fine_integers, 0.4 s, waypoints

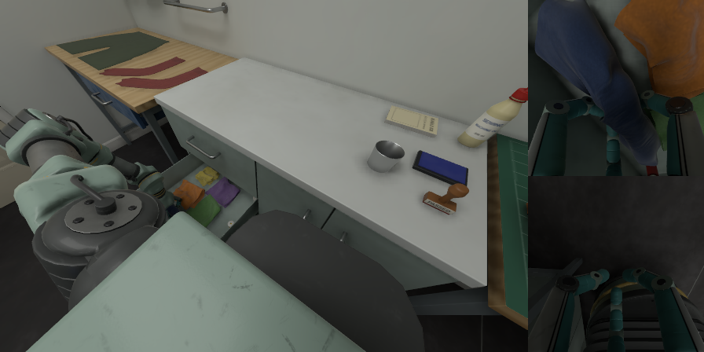R 132 -418 -20, 0 0 -100, -87 50 0, 24, tips 0 -20 147, 18 10 146, -17 10 147. L 140 597 31, -10 0 -99, 99 -4 -10, 24, tips 0 25 135, 13 -13 131, -12 -12 131. Base. Head 34 52. Camera 84 43 763, 51 35 -79, 57 -82 0
13202,-41838,-2043,-15718,27182,3,2419,0,-2019,14675,1768,956,14630,-1707,1040,14666,14039,59657,3073,-22120,-21220,1083,2399,0,2514,13471,1272,-1280,13064,-1162,-1212,13058,0,0,0,6012,9019

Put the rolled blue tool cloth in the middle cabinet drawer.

13203,-41837,-2042,-15719,27183,10,2412,0,-2003,14670,1821,1023,14678,-1693,1042,14670,14162,59657,2988,-22020,-21400,959,932,0,1251,12789,951,-506,12703,-872,-493,12722,-1,-4,-3,6004,9019
